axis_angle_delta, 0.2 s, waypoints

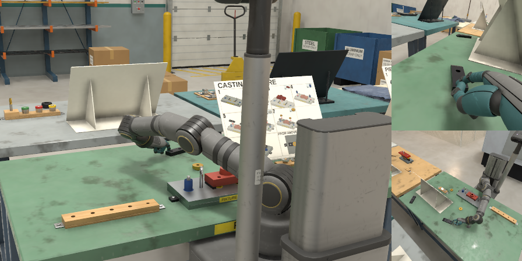R 674 83 10, 56 -11 -82, -12 -99 5, 0, tips 27 66 79, 24 92 102, 5 34 54. Base. Camera -872 692 578, 86 -43 -28, -44 -90 2

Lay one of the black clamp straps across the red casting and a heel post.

position: 0.0 0.2 0.1; rotation: 0.94 0.34 -0.03 0.5; thumb: 0.0 0.1 0.0; index: -0.3 -0.4 0.1; middle: 0.0 0.0 0.0
base: 0.0 0.0 0.0
